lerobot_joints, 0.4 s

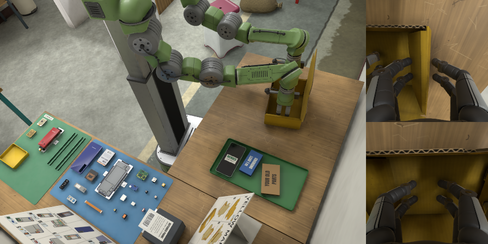R joints -17 20 40 32 37 -112 -40, 588 -45 18, 1 1 -100, -6 100 1, 42, tips 19 -28 147, 18 29 147, -18 28 147, -18 -29 147. L joints -7 12 49 35 45 -118 -40, 583 113 35, 0 -9 -100, -5 99 -9, 38, tips 19 16 146, 18 -38 147, -18 -38 147, -18 20 146. Torso joints 765. Base. Camera 636 -896 1128, -35 48 -80, 91 37 -17
{"right_j1.pos": -16.6, "right_j2.pos": 20.4, "right_j3.pos": 39.8, "right_j4.pos": 32.3, "right_j5.pos": 36.9, "right_j6.pos": -112.3, "right_j7.pos": -39.9, "right_grip.pos": 33, "right_thumb_x.pos": 18.5, "right_thumb_y.pos": -28.2, "right_thumb_z.pos": 147.0, "right_index_x.pos": 18.4, "right_index_y.pos": 29.3, "right_index_z.pos": 146.8, "right_middle_x.pos": -18.4, "right_middle_y.pos": 28.0, "right_middle_z.pos": 147.0, "right_ring_x.pos": -18.4, "right_ring_y.pos": -28.5, "right_ring_z.pos": 146.8, "left_j1.pos": -6.9, "left_j2.pos": 11.7, "left_j3.pos": 49.3, "left_j4.pos": 35.5, "left_j5.pos": 44.9, "left_j6.pos": -117.6, "left_j7.pos": -39.8, "left_grip.pos": 30, "left_thumb_x.pos": 18.7, "left_thumb_y.pos": 16.1, "left_thumb_z.pos": 146.3, "left_index_x.pos": 18.4, "left_index_y.pos": -38.0, "left_index_z.pos": 147.0, "left_middle_x.pos": -18.4, "left_middle_y.pos": -38.2, "left_middle_z.pos": 147.2, "left_ring_x.pos": -18.4, "left_ring_y.pos": 20.1, "left_ring_z.pos": 146.2, "t1.pos": 765.2, "forward.pos": 0.0, "left.pos": 0.0, "turn_left.pos": 0.0}

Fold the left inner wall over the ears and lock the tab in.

{"right_j1.pos": -16.4, "right_j2.pos": 20.8, "right_j3.pos": 37.9, "right_j4.pos": 31.9, "right_j5.pos": 36.1, "right_j6.pos": -110.5, "right_j7.pos": -40.9, "right_grip.pos": 37, "right_thumb_x.pos": 18.1, "right_thumb_y.pos": -29.7, "right_thumb_z.pos": 147.7, "right_index_x.pos": 18.4, "right_index_y.pos": 33.0, "right_index_z.pos": 148.2, "right_middle_x.pos": -18.4, "right_middle_y.pos": 29.4, "right_middle_z.pos": 147.7, "right_ring_x.pos": -18.4, "right_ring_y.pos": -32.9, "right_ring_z.pos": 148.5, "left_j1.pos": -5.7, "left_j2.pos": 11.5, "left_j3.pos": 48.6, "left_j4.pos": 35.8, "left_j5.pos": 46.0, "left_j6.pos": -116.1, "left_j7.pos": -41.8, "left_grip.pos": 26, "left_thumb_x.pos": 18.8, "left_thumb_y.pos": 9.5, "left_thumb_z.pos": 146.3, "left_index_x.pos": 18.4, "left_index_y.pos": -38.5, "left_index_z.pos": 147.3, "left_middle_x.pos": -18.4, "left_middle_y.pos": -38.4, "left_middle_z.pos": 146.1, "left_ring_x.pos": -18.4, "left_ring_y.pos": 13.7, "left_ring_z.pos": 146.2, "t1.pos": 764.2, "forward.pos": 0.0, "left.pos": -0.1, "turn_left.pos": 0.0}
